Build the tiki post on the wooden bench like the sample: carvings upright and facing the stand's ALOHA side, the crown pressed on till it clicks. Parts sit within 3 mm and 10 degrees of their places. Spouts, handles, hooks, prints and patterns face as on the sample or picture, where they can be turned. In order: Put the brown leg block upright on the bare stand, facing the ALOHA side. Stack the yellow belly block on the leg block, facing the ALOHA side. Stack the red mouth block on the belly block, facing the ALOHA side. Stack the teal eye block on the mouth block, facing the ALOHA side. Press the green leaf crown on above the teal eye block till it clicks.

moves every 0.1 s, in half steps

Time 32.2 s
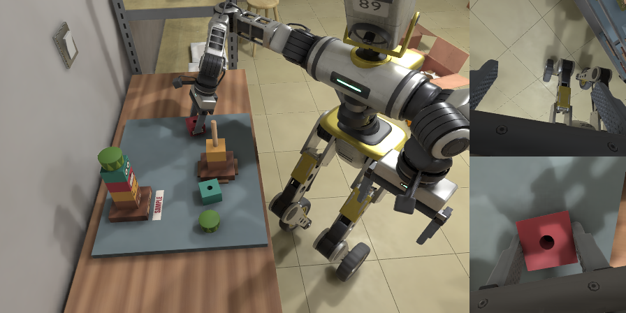C546 R463674451469594487465501594052e490619530 L568630332500600500434500575110e640577344

R508444484500488500500
R514430473499480502500
R519420463499470502500
R524416454499462502500
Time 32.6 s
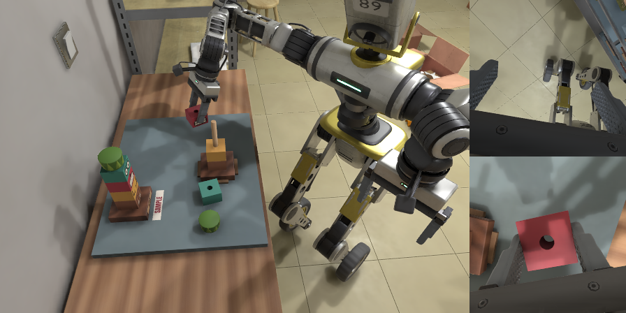C546 R466658445470594481448501586052e489615527 L568630332500600500434500575110e640577344

R525416448500458500500
R527416442500454500500
R531418440499452502500
R532422438499450502500e490450459
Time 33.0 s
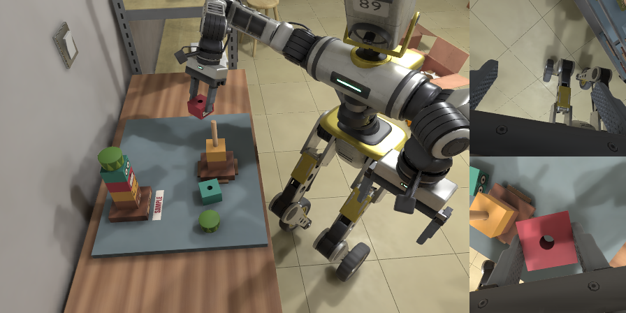C546 R473640432478594472422500563052e485606519 L568630331500600500434500575110e640577344

R533424436497450501500e492448453
R533432432497448501500
R534444430500446500500
R528466436500446500500
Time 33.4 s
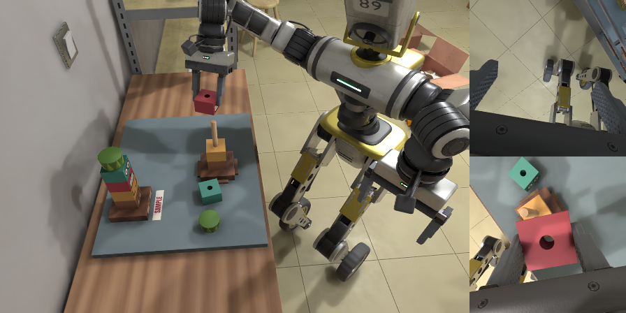C546 R480626418490593466404500528052e483596508 L568630331500600500434500575110e640577344

R521488446501448498500
R514506460503456499500
R508514471502466501500
R506512480500478500500
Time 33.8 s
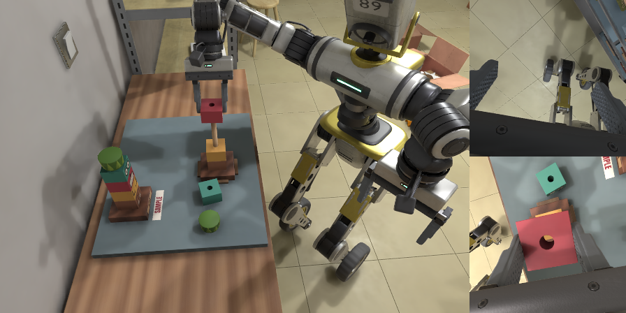C546 R482627410500594466400500500052e481595499 L568630331500600500434500575110e640577344

R503510490500488500500
R502506496500494500500
R501502498
hold
hold
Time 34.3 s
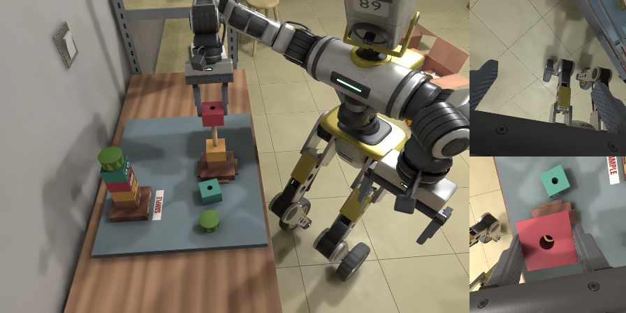C546 R483629408503594466400500494052e480595497 L568630332500600500434500575110e640577344

R497504501
R497510501502502501500
R500514500
R502516501
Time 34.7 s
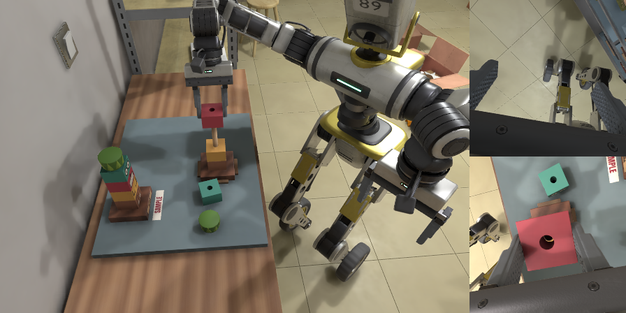C546 R483630408502594466400500495052e480596497 L568630331500600500434500575110e640577344

R500520500e500502504
R500526500e500504504
R500538500e497512505
R500552500e495518506
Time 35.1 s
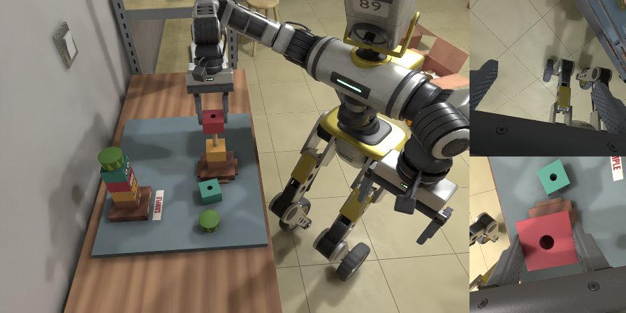C546 R483635408502594466400500495052e480597498 L568630331500600500434500575110e640577344

R500560500
R500560500
R500548500
R499534502
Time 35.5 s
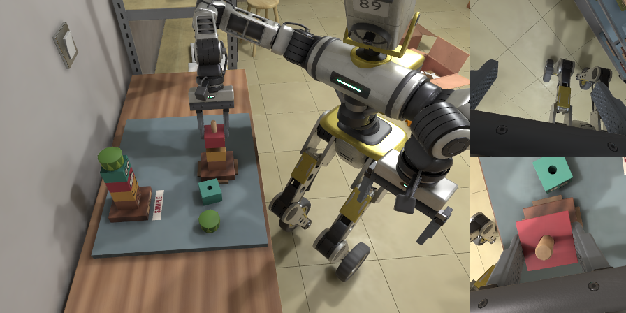C546 R483649408502594466400500495052e478602499 L568630331500600500434500575110e640577344

R500522500
R500516500
hold
hold
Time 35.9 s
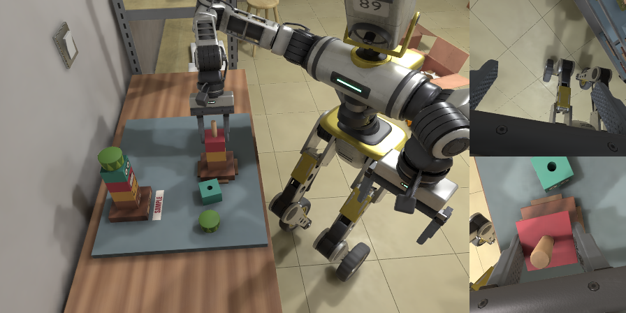C546 R483652408502594466400500495052e478603499 L568630332500600500434500575110e640577344

hold
R500504500500500500526
hold
hold
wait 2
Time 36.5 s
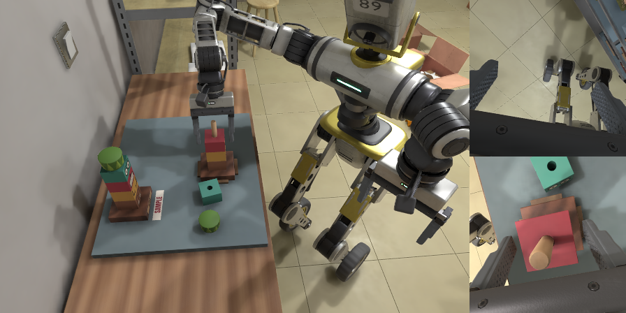C546 R483652408502594466400500495078e478603499 L568630332500600500434500575110e640577344

hold
R500490500
R501478498503498499500
R502464492504498500500
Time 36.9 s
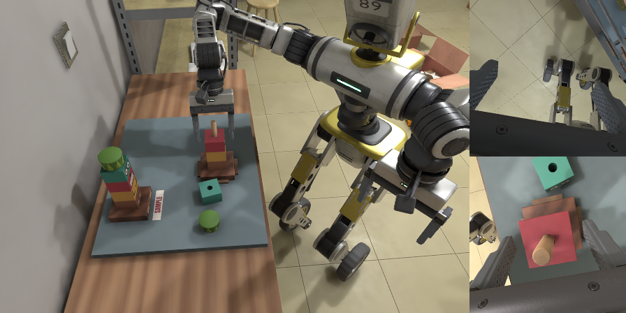C546 R483649408503594467400501494078e478602499 L568630332500600500434500575110e640577344

R500456482506496501500
R501466467511492501500
R501482451517488502500
R495512439523486503500e505476399
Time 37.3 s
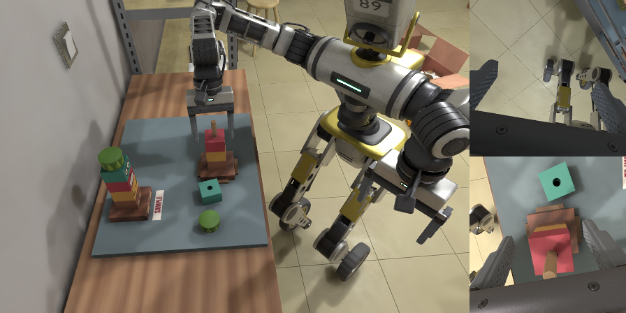C546 R483643402503597475401500489078e478597487 L568630332500600500434500575110e640577344

R492540437525484504500e507490394
R487564442525484504500e507510398
R485572450522486505500
R486568461517488506500
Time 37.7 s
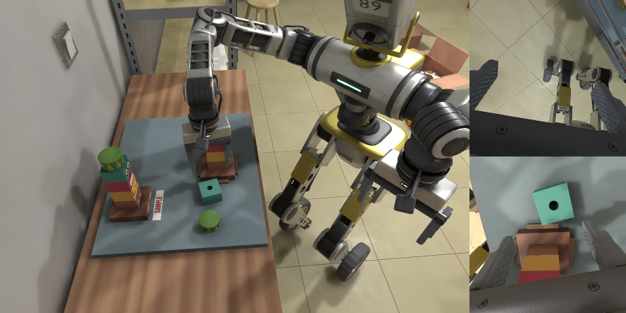C546 R480657388502600495403501476078e480598465 L568630331500600500434500575110e640577344

R490556472512490504500
R492538480508494502500
R495524488504496502500
R498510495501498503500
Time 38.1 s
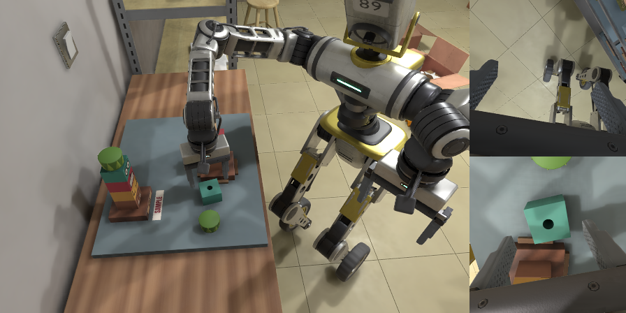C546 R479664384501600501404501472078e481602456 L568630331500600500434500575110e640577344

hold
R500500500
hold
hold
R500506500
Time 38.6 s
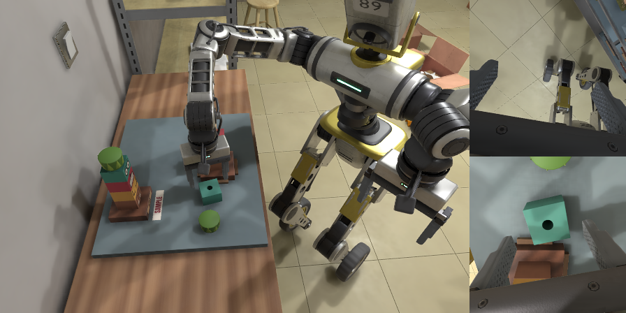C546 R479664384500600500404500472078e481603456 L568630332500600500434500575110e640577344

R500514500
R500530500
R500540500
R500542500
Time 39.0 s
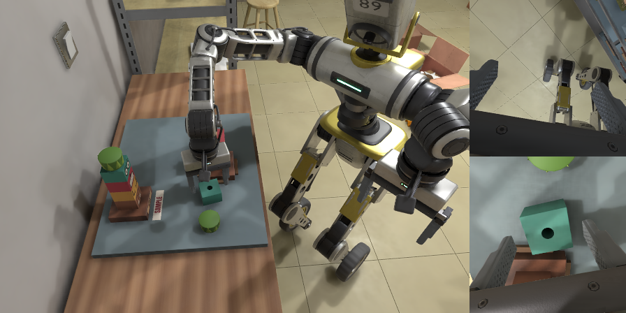C546 R479671384500600500404500472078e481605455 L568630331500600500434500575110e640577344

R500538500
R500528500
R500516500498500499460
R500508500498500499460
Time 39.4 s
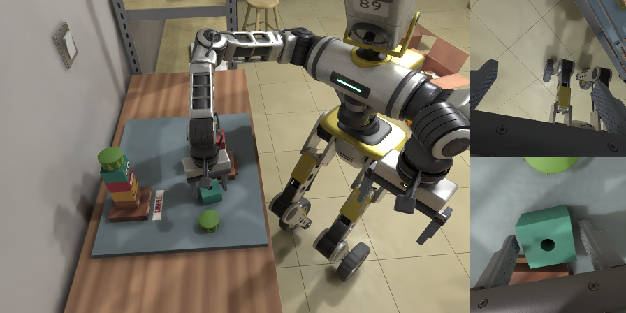C546 R479676384501600500404501472055e480608455 L568630331500600500434500575110e640577344

R500504500500500500460
R500504500500500500490
R500504500500500500490
R500504500500500500490
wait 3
R500494500500502500500
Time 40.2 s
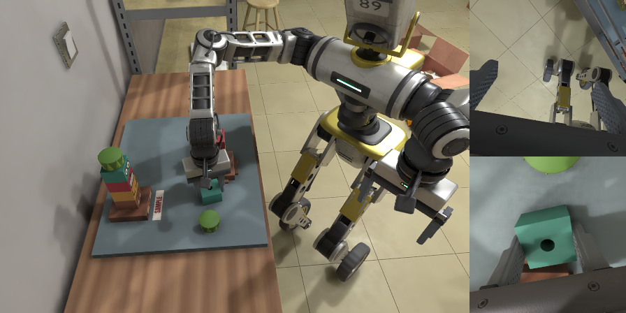C546 R479677384501600500404501472052e480608455 L568630332500600500434500575110e640577344

R499480502
R501456503500508500500
R502438505500518500500
R504424509500530500500e510454512
